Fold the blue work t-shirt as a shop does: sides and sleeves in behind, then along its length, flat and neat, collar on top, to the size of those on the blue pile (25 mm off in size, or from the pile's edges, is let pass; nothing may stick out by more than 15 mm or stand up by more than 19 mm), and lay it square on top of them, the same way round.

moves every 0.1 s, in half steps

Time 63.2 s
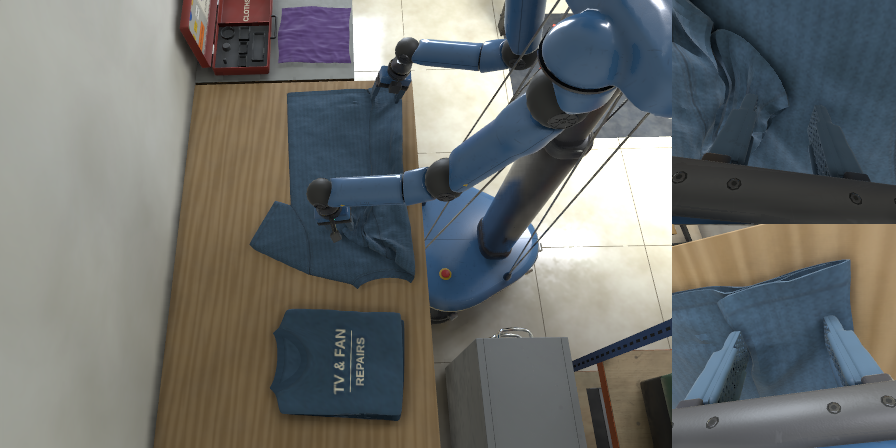C567 R529871519476597500597524501070e613786494 L494867403522597500403523499048e555780397

L498510502500500486500
L498510500498500488500
L500510500498500490497
L500508502500500492500
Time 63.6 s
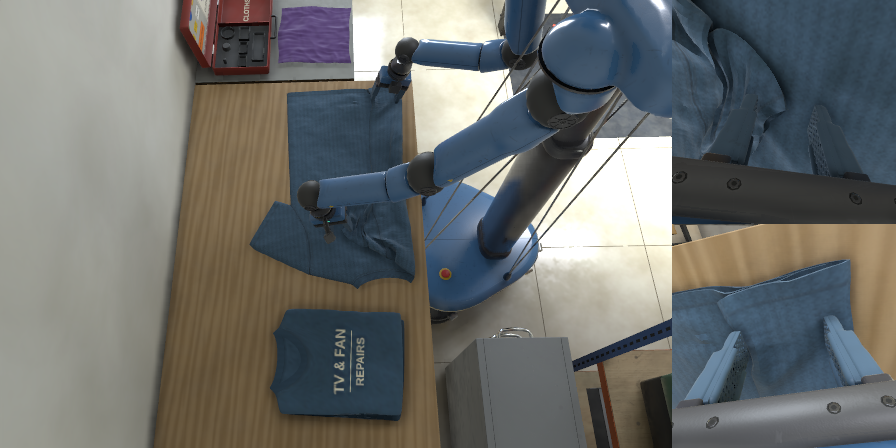C567 R529871519476597500597524501070e613786494 L494870403532595500405532499048e544775398

L500506502500500494493
L502504500
L504502500500500500495
L506500500
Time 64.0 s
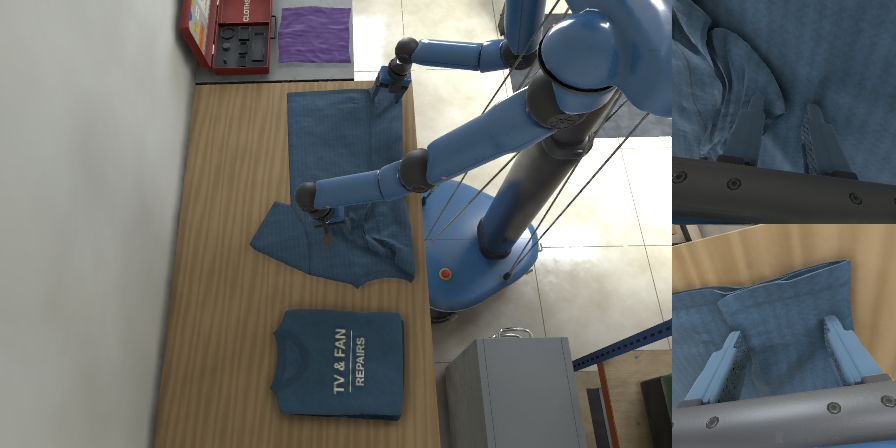C567 R529871519476597500597524501070e613786494 L494871403534594500406534499036e541772398

L506500500500500500496
L506502500
L504502500500500500495
hold
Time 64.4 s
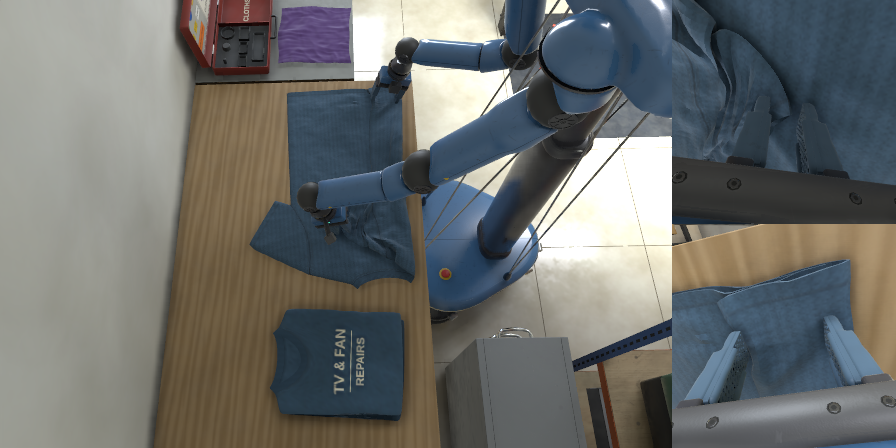C567 R529871519476597500597524501070e613786494 L495871403534594500406534499027e542774398

L504500500500500500496
L506500500
L506502500500500500495
L504502500
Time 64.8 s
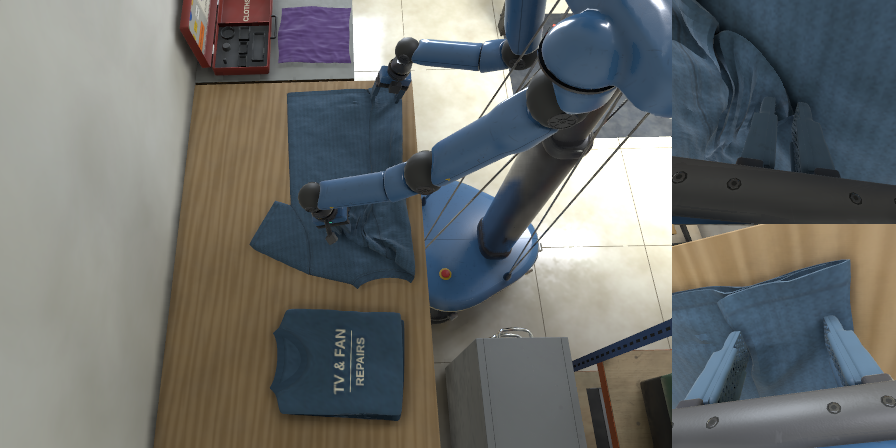C567 R529871519476597500597524501070e613786494 L496871403534594500406534499018e544774398

L504502500500500500496
L504502500
L506500500500500500496
L506500500
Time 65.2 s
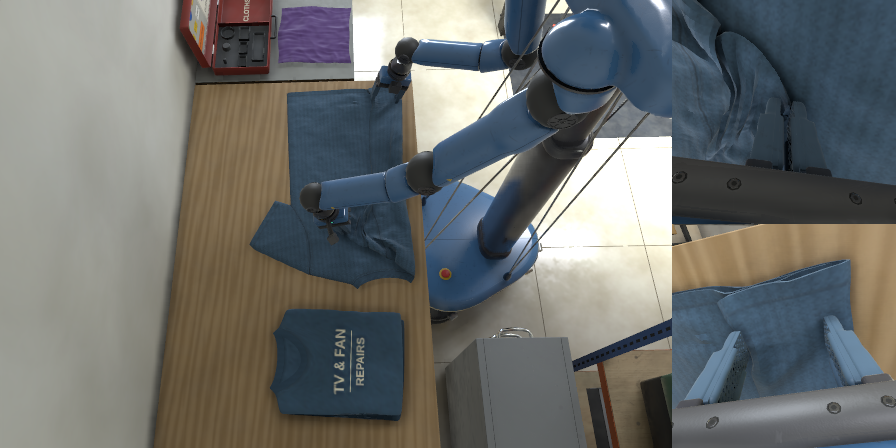C567 R529871519476597500597524501070e613786494 L497872403534594500406534499009e545775398

L506502500500500500497
hold
L504500502500500500495
L506502500
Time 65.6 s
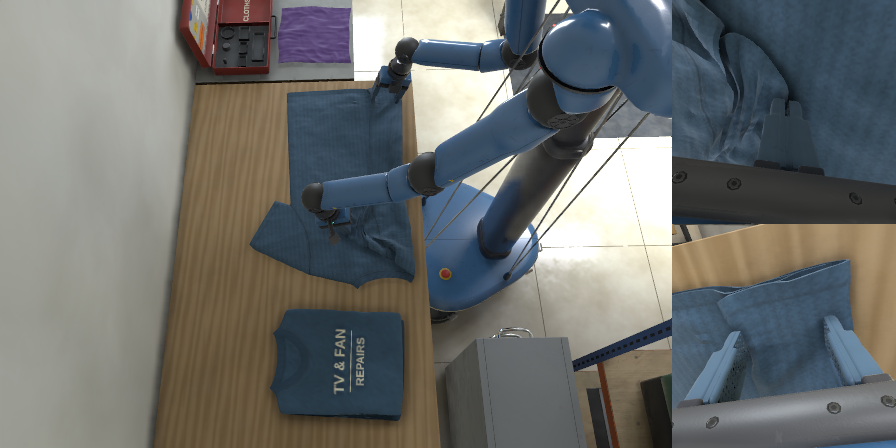C567 R529871519476597500597524501070e613786494 L498872404534594500406534499002e546776398

L506502500
hold
hold
hold
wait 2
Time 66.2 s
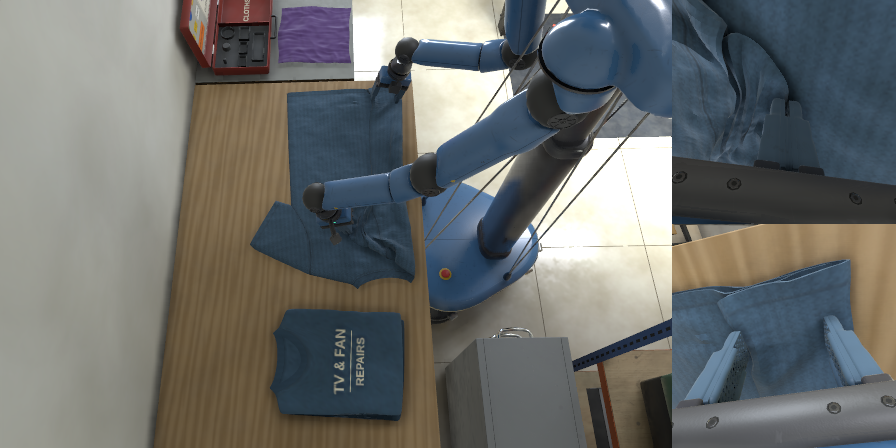C567 R529871519476597500597524501070e613786494 L499872404534594500406534499002e547777398

L502492500500500502500
L502480500500500504500
L506472500500500506500
L506468500500500508500
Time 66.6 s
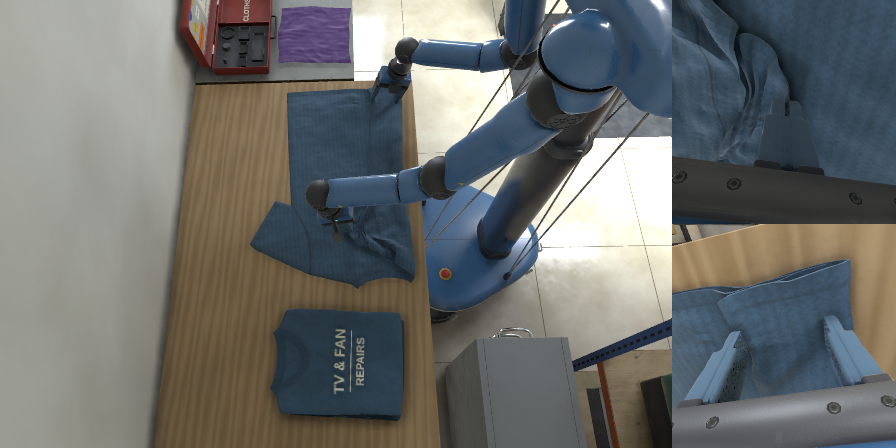C567 R529871519476597500597524501070e613786494 L499868403531595500405531499002e553780397

L508464500500500508500
L508462500502500510500
L510460500502500510500
L512456498500500510500
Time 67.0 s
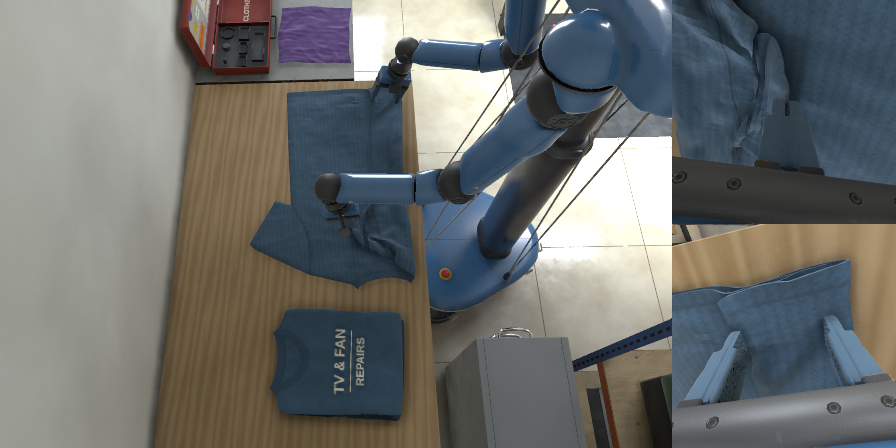C567 R529871519476597500597524501070e613786494 L501859403523597501403523499002e564784396

L516454500500500512500
L520454501500500514500
L524452501500500514500
L526452501500500512500
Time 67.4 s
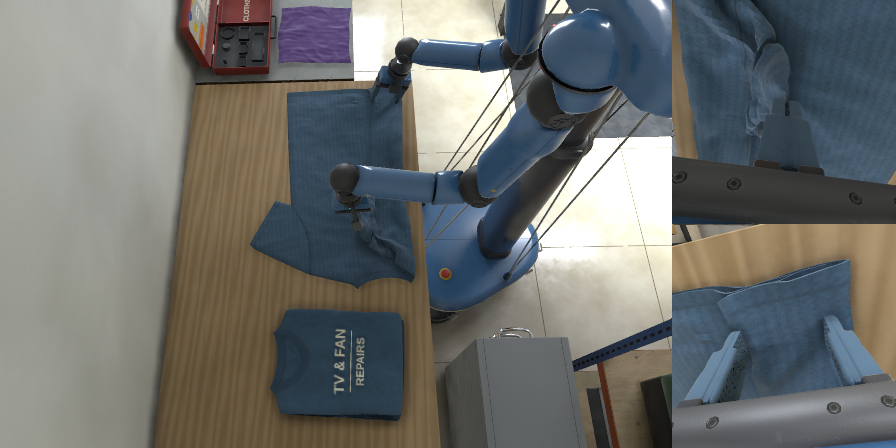C567 R529871519476597500597524501070e613786494 L506848404513599500401513499002e577787395

L528452501500500512500
L528452501500500514500
L530452501500500514500
L532454503500500514500
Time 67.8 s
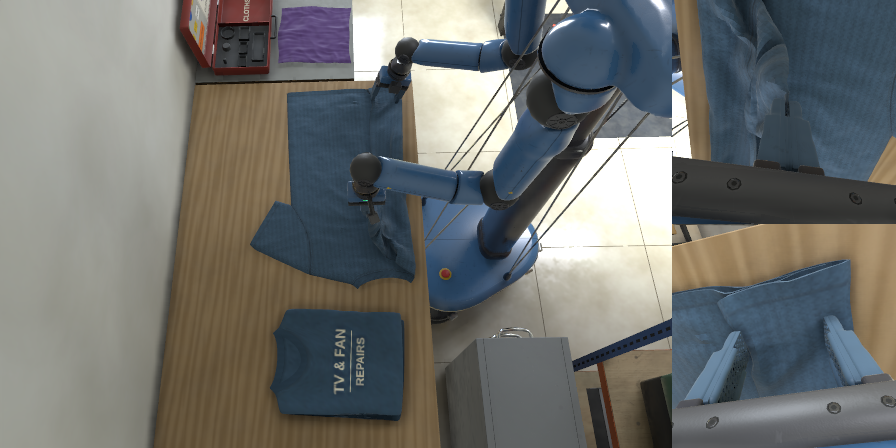C567 R529871519476597500597524501070e613786494 L513837404502600500400502499002e589789394

L532456503500500514500
L532456501500500514500
L532460501500500512500
L534462501500500510500
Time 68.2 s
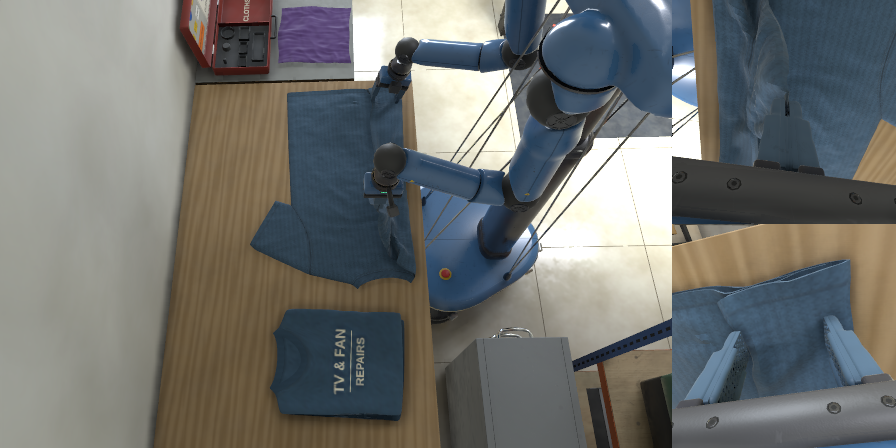C567 R529871519476597500597524501070e613786494 L520828404492600500400492499002e600789393

L534464501500500510500
L532468501500500510500
L530470501500500508500
L530472501500500508500
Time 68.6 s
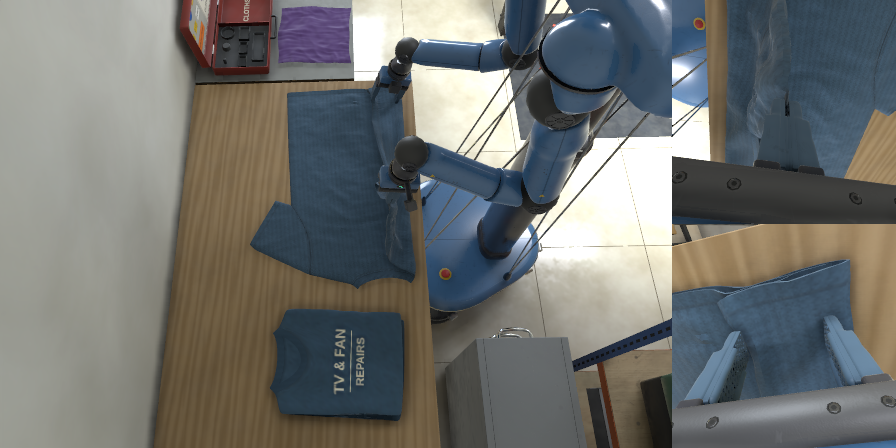C567 R529871519476597500597524501070e613786494 L527821404485599500401485499002e610787391

L528476501500500508500
L526478501500500506500
L522482501500500506500
L518486500
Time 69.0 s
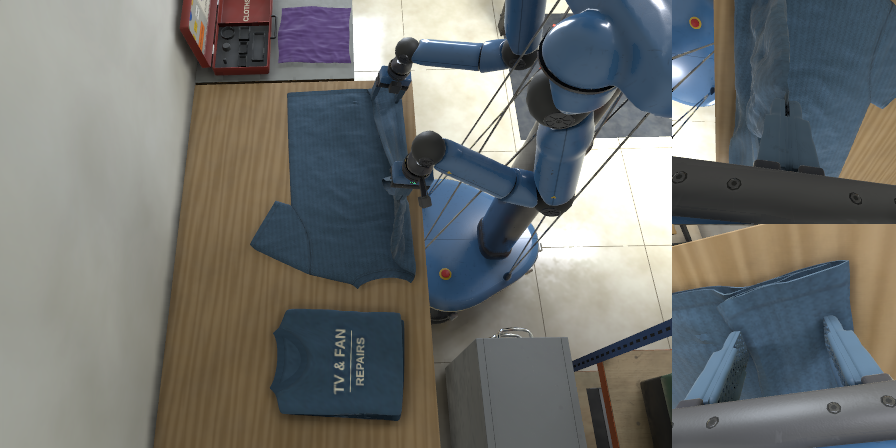C567 R529871519476597500597524501070e613786494 L533816404480598500402480499002e617785388

L510492500500500502500
hold
hold
L500500500
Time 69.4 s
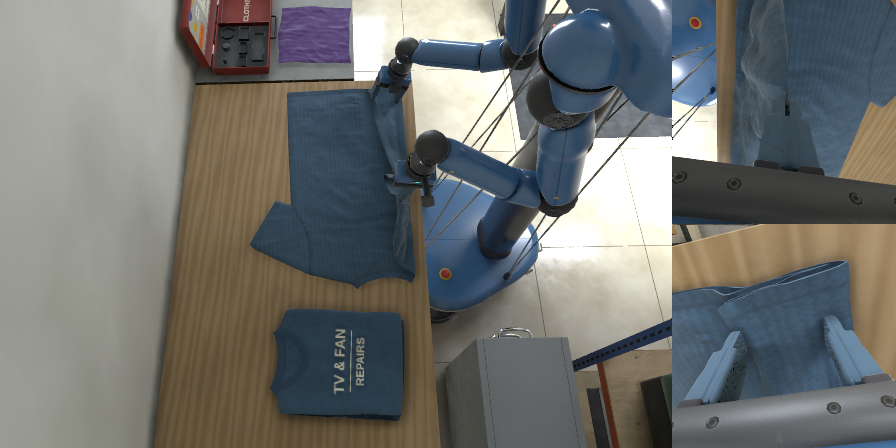C567 R529871519476597500597524501070e613786494 L533816404480598500402480499002e619785388

hold
hold
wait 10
R498502500 B499500500
R494502500 B497500500
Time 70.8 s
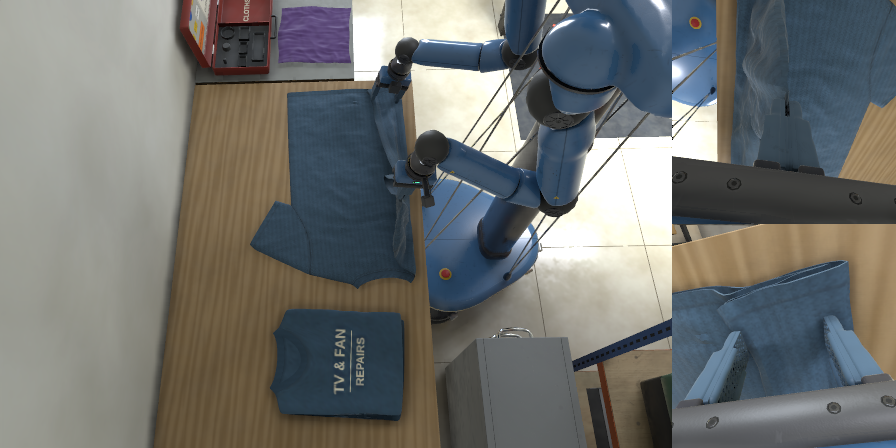C567 R529871519476597500597524501070e613786494 L534816404480598500402480499002e619785388

R490502500 B495500500
R488502500 B494500500
R484502500 B492500500
R480502499 B490500500
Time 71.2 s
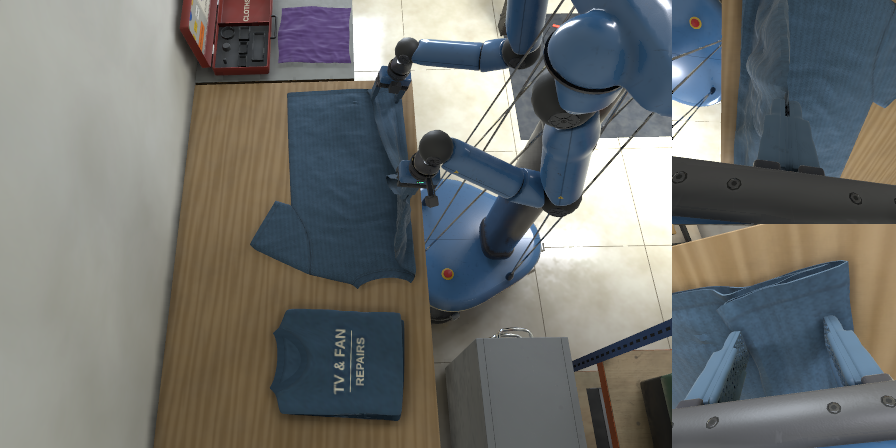C567 R529871519476597500597524501070e614787495 L536816404480598500402480499002e622785388

R478502499 B489500500
R476502499 B488500500
R472502499 B487500500
R470502499 B486500500
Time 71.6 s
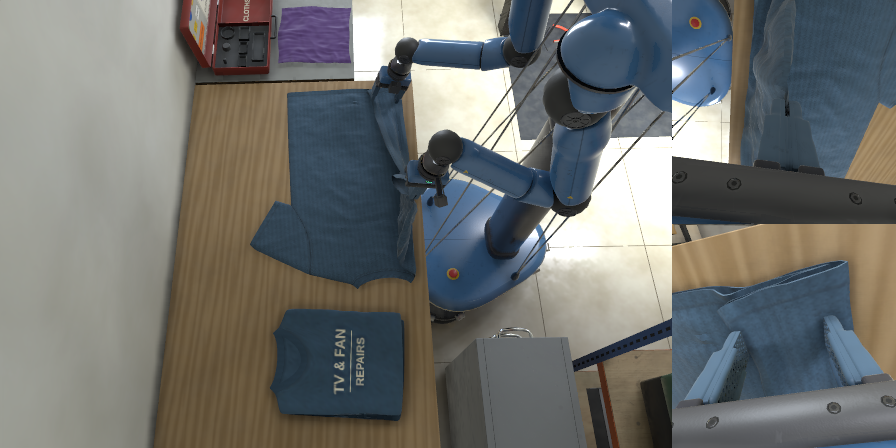C567 R529871519476597500597524501070e615788497 L542816404480598500402480499002e627785388

R470502499 B485500501
R468502499 B485500501
R468502499 B484500500
R466502499 B484500500
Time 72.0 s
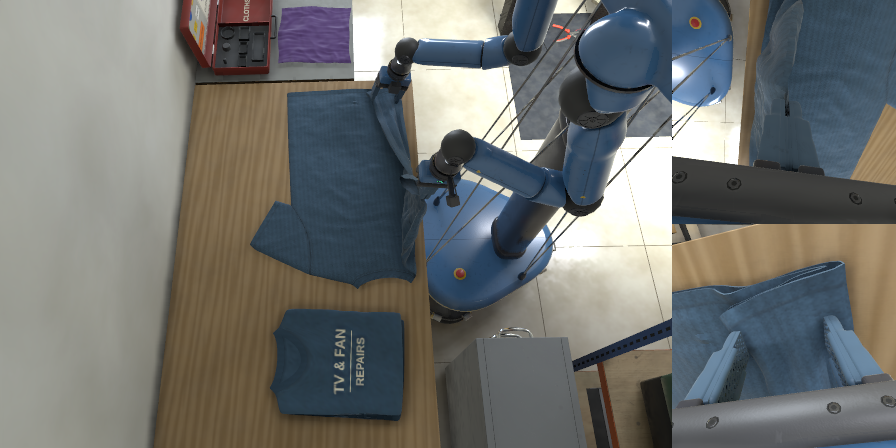C567 R529871519476597500597524501070e616788499 L548816404480598500402480499002e634785388

R468502499 B484500500
R470502499 B485500500
R468502499 B486500500
R470502499 B486500500
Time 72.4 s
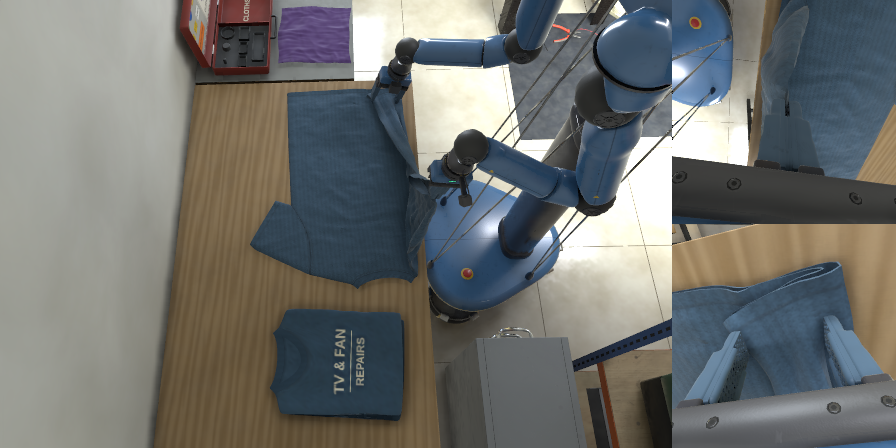C567 R529871519476597500597524501070e616789501 L556816404480598500402480499002e641785388

R472502499 B487500500
R476502499 B488500500
R478502499 B490500500
R480502499 B491500500
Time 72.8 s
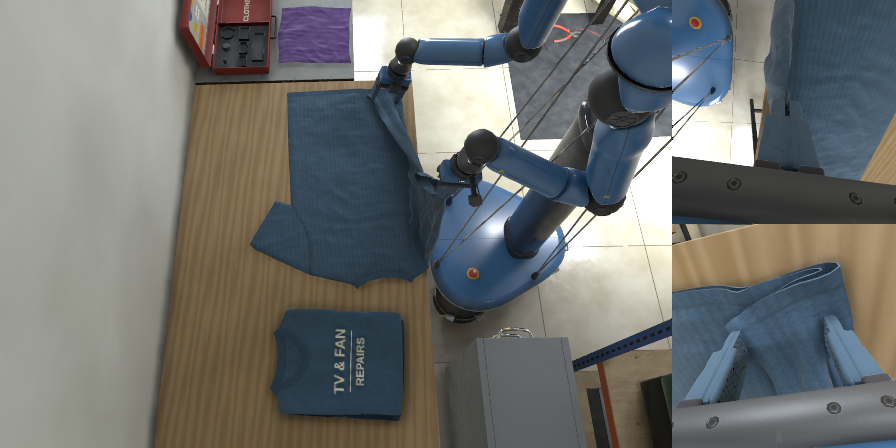C567 R529871519476597500597524501070e617789502 L561816404480598500402480499002e646785388

R484502500 B492500500
R488502500 B494500500
R492502500 B496500500
hold
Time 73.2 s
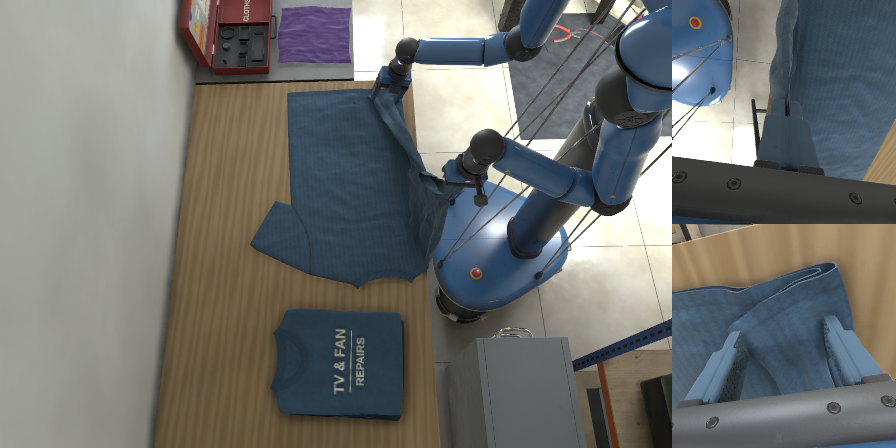C567 R529871519475597500597525501070e617789503 L564816404480598500402480499002e649785388

R496502500
R498502500
hold
hold
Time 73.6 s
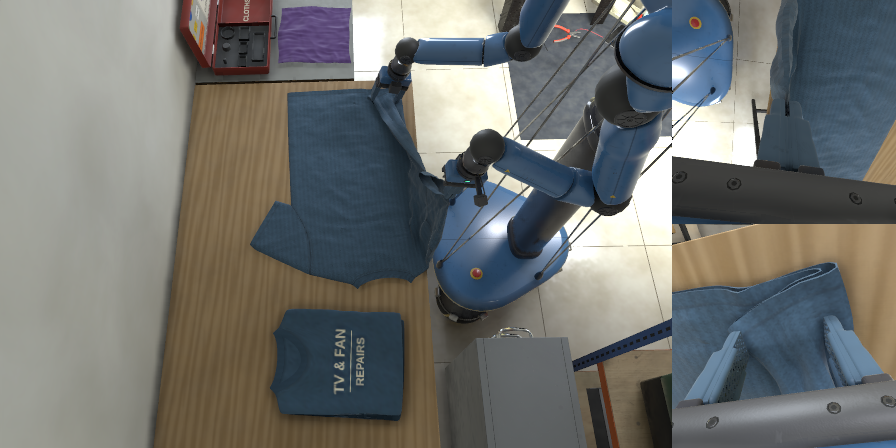C567 R529871519476597500597524501070e617789503 L564816404480598500402480499002e649785388

hold
R500500500500500500500
hold
L502502500
L508504500
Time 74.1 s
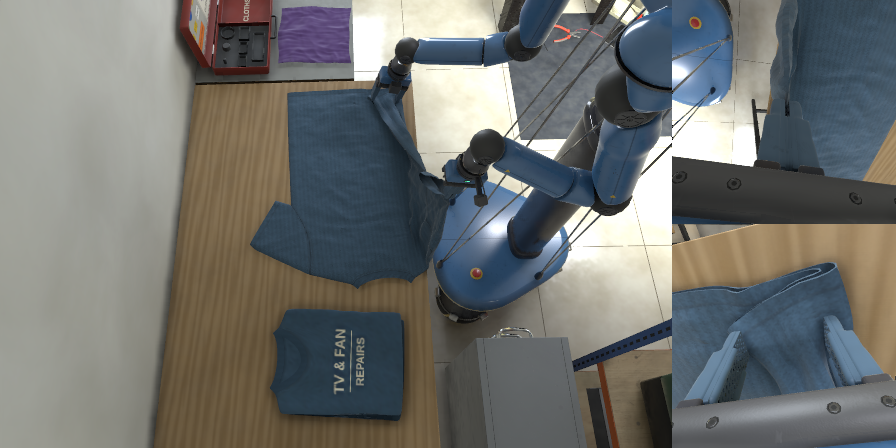C567 R529871519476597500597524501070e617789503 L564816404480598500402480499002e649785388

L516508502500500502500
L520510503500500504500
L522514503500500504500
L520518503500500504500
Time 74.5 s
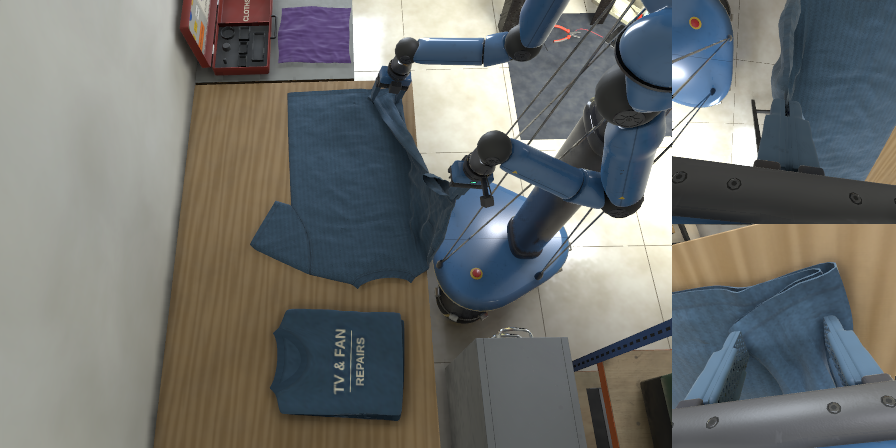C567 R529871519476597500597524501070e617789503 L567818405478598499402478499002e655782385

L518522503
L516524502500500502500
L514524500
L514526500500500502500
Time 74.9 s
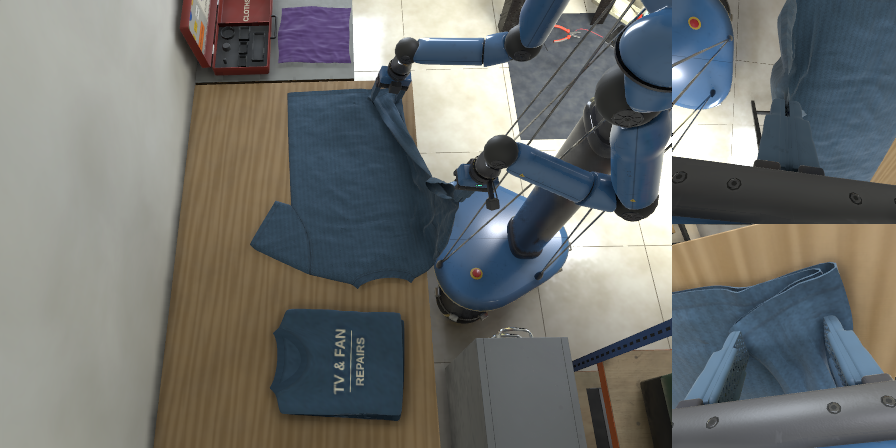C567 R529871519476597500597524501070e617789503 L572823405476597499403476499002e661780382

L510526500
L508526500
L506524500
L502520500
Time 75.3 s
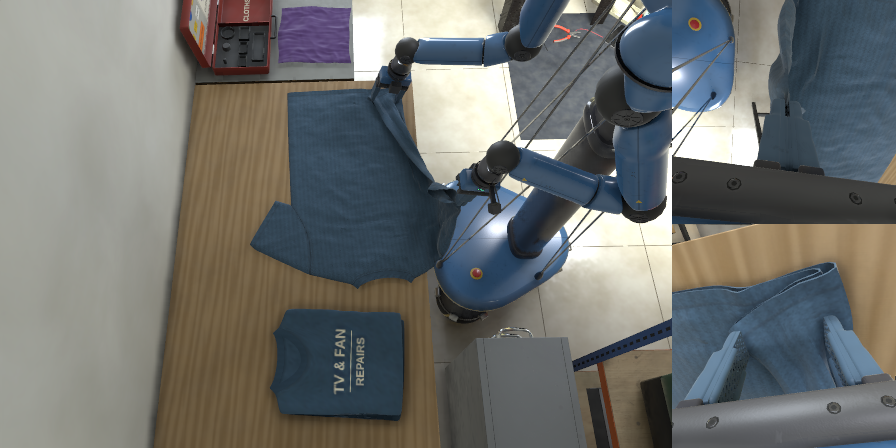C567 R529871519476597500597524501070e617789503 L573829405476597499403476499002e663778381

L502514500
hold
hold
hold
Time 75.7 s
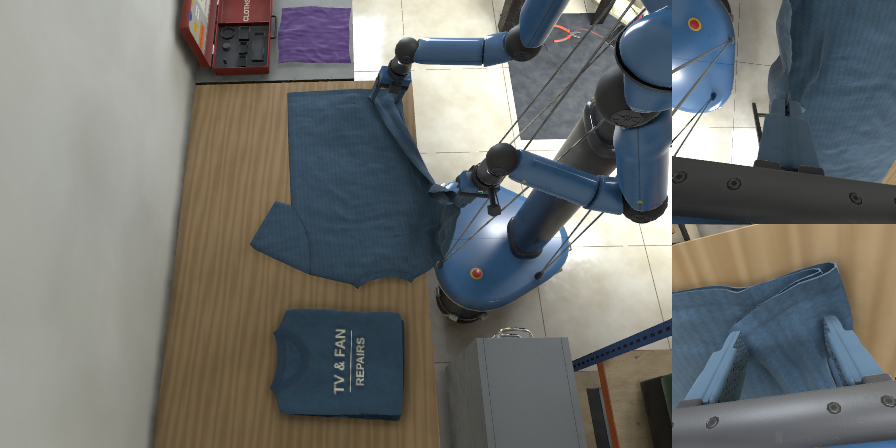C567 R529871519476597500597524501070e617789503 L574831405476597499403476499002e664778380

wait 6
R502500500
R504500500 B502500500
R508500500 B504500500
R510502500 B506500500
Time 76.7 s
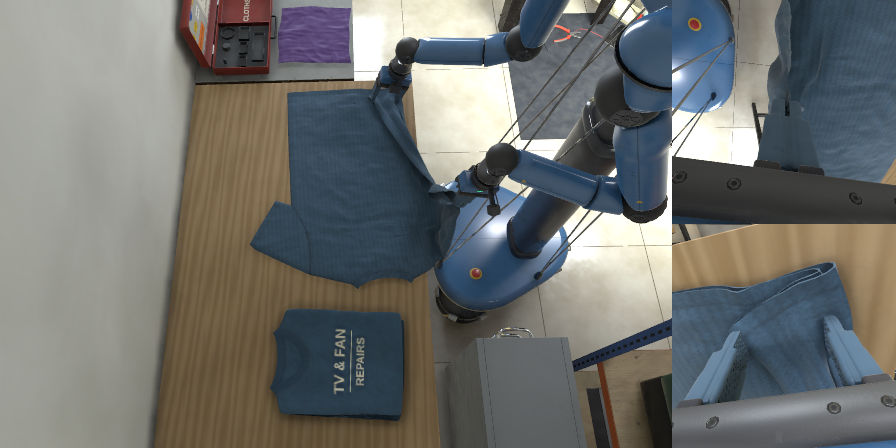C567 R529871519476597500597524501070e617789503 L573831405476597499403476499002e663778380

R514502500 B507500500
R518502501 B509500500
R522500503 B511500500
R524500503 B512500500
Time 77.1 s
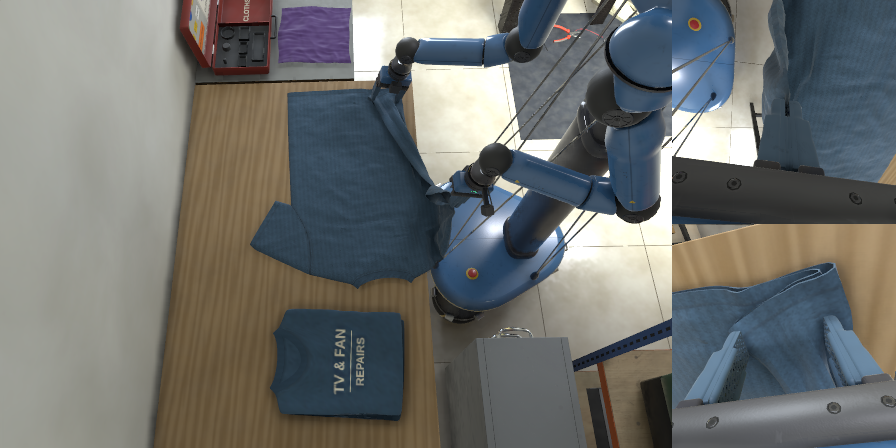C567 R529871519476597500597524501070e617789502 L569831405476597499403476499002e659778380

R526502501 B513501500
R526500501 B513501500
R530502501 B514500500
R530500501 B515500500
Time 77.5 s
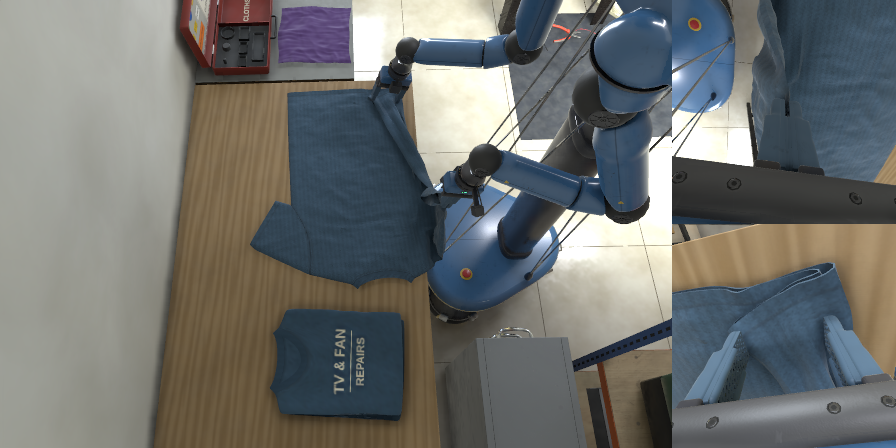C567 R529871519476597500597524501070e617789500 L564831405476597499403476499002e653778380

R532500501 B516500500
R532502501 B516500500
R532502501 B516500500
R532500501 B516500500
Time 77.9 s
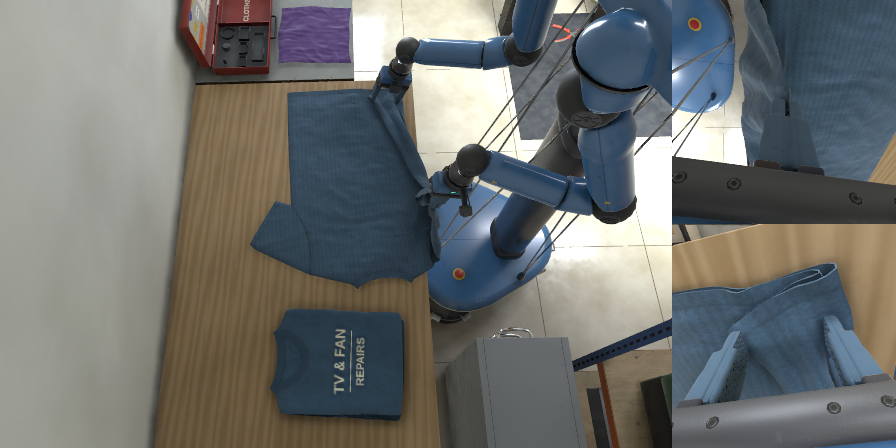C567 R529871519476597499597524501070e616788498 L557831405476597499403476499002e646778380

R530500501 B515500500
R528500501 B514501500
R526500503 B513501500
R526500501 B512500500
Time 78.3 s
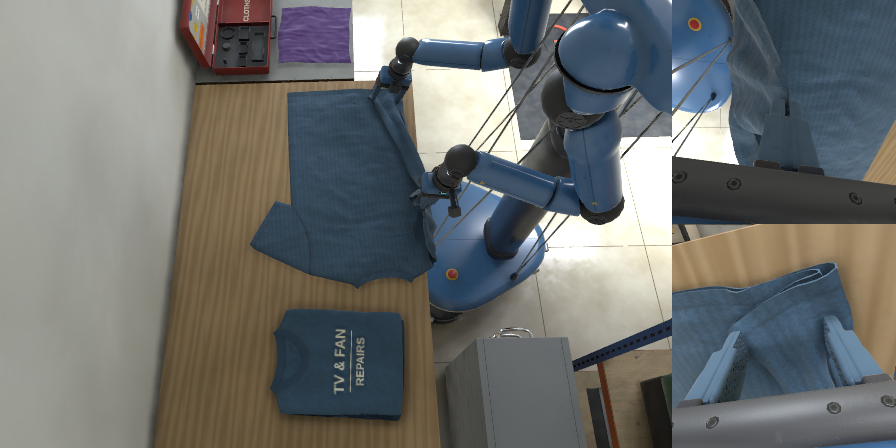C567 R529871519476597499597524501070e615787495 L549831405476597499403476499002e639778380

R522500501 B511500500
R520502501 B510500500
R516500500 B509500500
R514500500 B507500500
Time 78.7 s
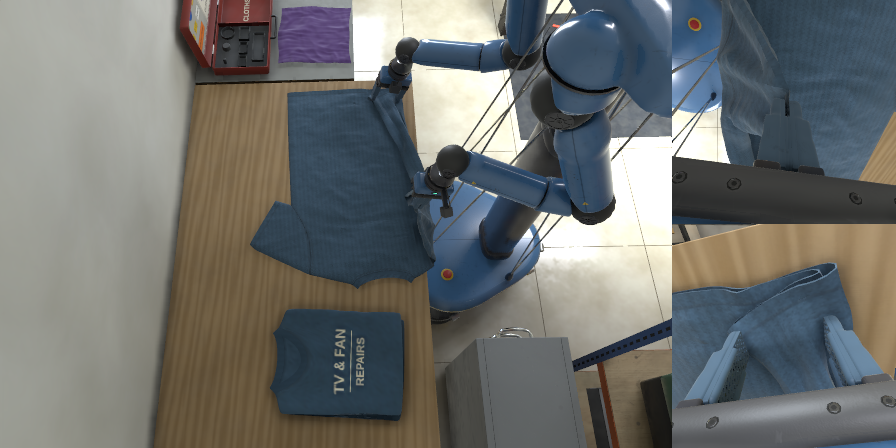C567 R529871519476597499597524501070e614786493 L545831404476597499403476499002e635778380

R510502500 B505500500
R506500500
hold
R502500502
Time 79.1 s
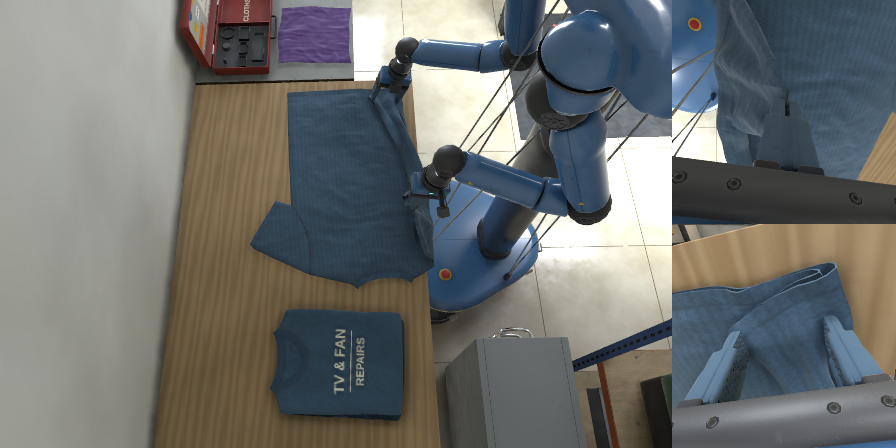C567 R529871519476597500597524501070e613786493 L543831404476597499403476499002e634778380

hold
hold
hold
hold
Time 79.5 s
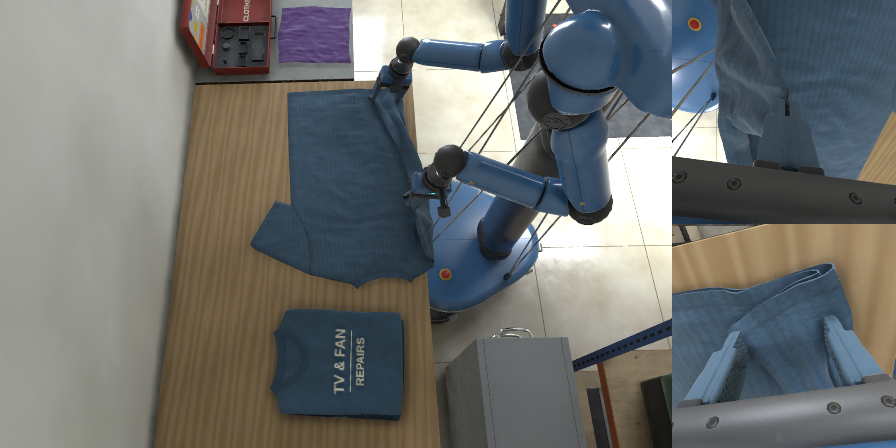C567 R530871519476597499597524501070e613786493 L544831405476597499403476499002e634778380

hold
L492500500500500496500
L482500499500500492500
L474500497500500490500
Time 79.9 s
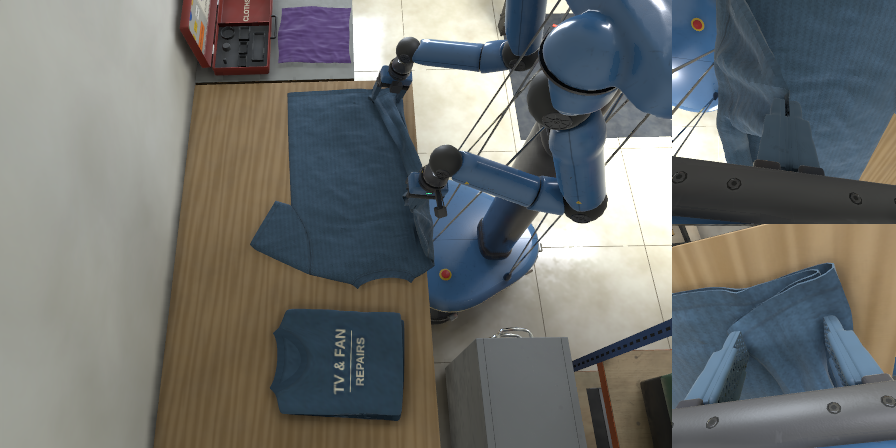C567 R530871519476597500597524501070e613786493 L543831404478598500402478499002e631780382

L470502497500500488500
L468504499500500484500
L466506497498500484500
L464506497501500482500
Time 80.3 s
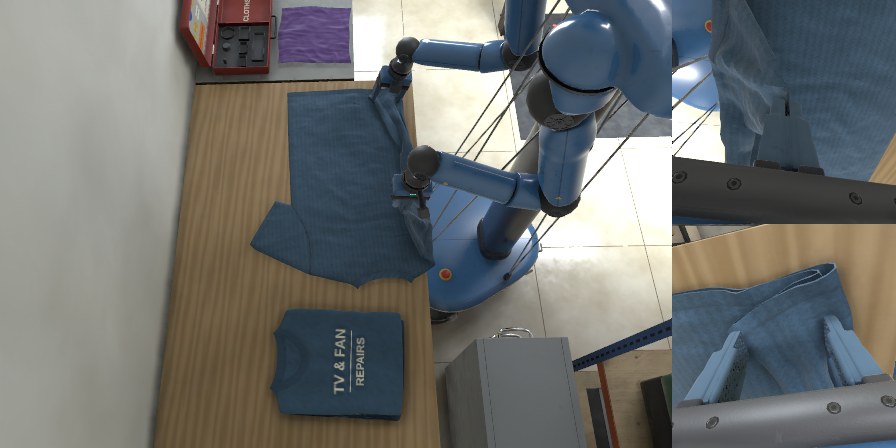C567 R530871519476597500597524501070e613786493 L535832404489599499401489499002e618785388

L464506497501500482500
L462508497501500482500
L462512497501500480500
L462516497501500480500
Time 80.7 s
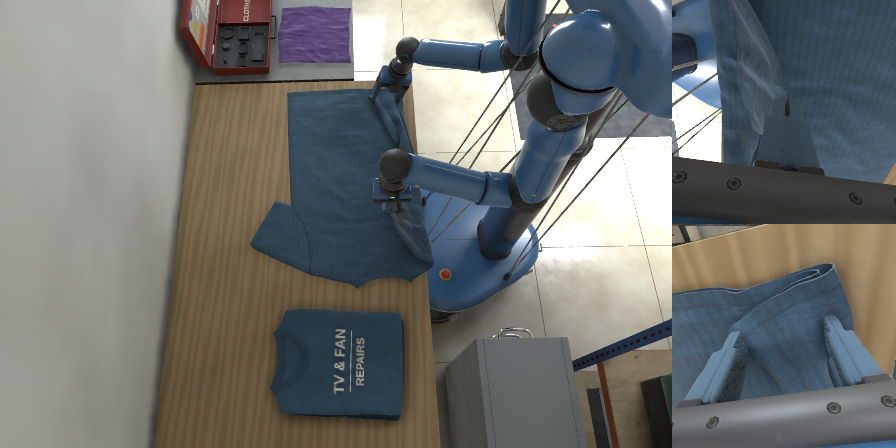C567 R530871519476597500597524501070e613786493 L526834403504600500400504499002e602788392

L462520497501500482500
L462528497498500484500
L464534497498500484500
L466538499501500482500
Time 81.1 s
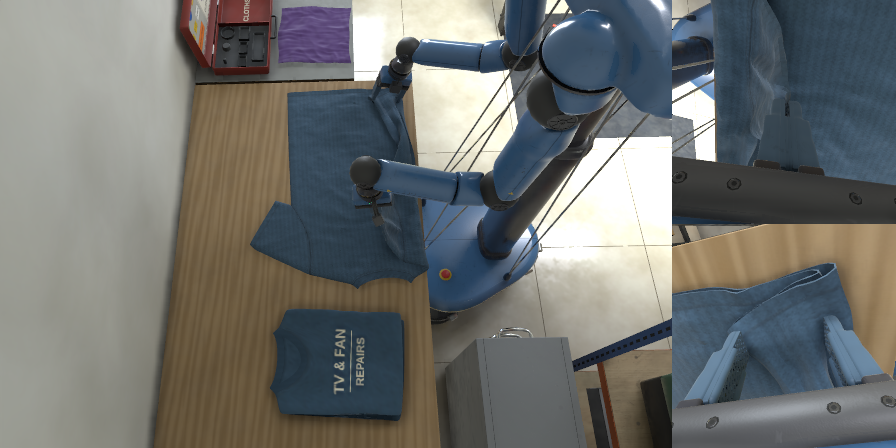C567 R530871519476597500597524501070e613786493 L518841402518598500402518499002e587789394

L466540499501500482500
L468540497500500484500
L472540497500500486500
L476538499500500488500
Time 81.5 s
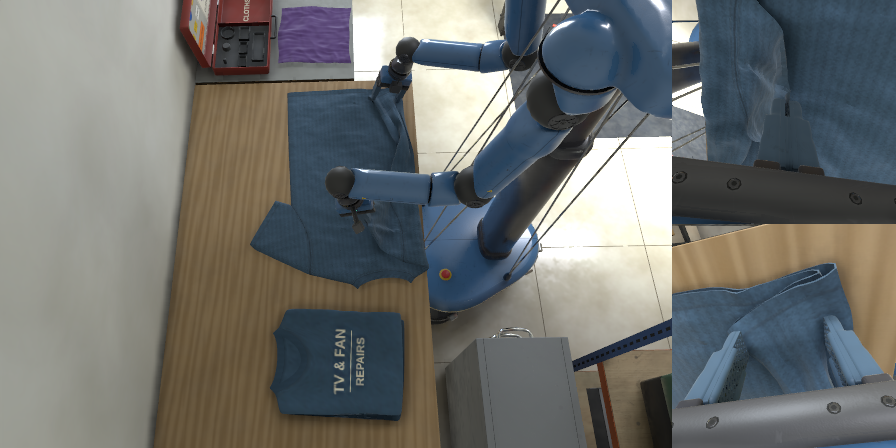C567 R530871519476597500597524501070e613786493 L512849402529596501404529499002e572787395

L478538499500500490500
L480538499500500490500
L480536499500500490500
L482534499500500492500
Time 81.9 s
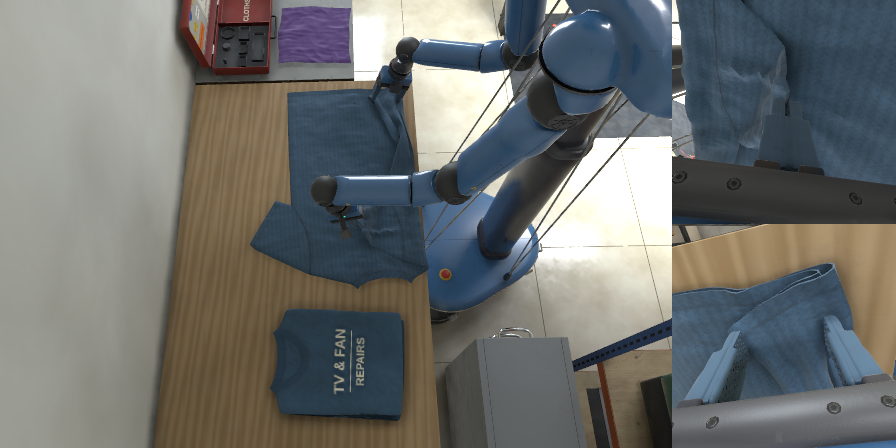C567 R530871519476597500597524501070e613786493 L506859402539592501408539499002e560783396

L486534498500500494500
L490532498500500494500
L490528500500500494500
L490524500500500494500
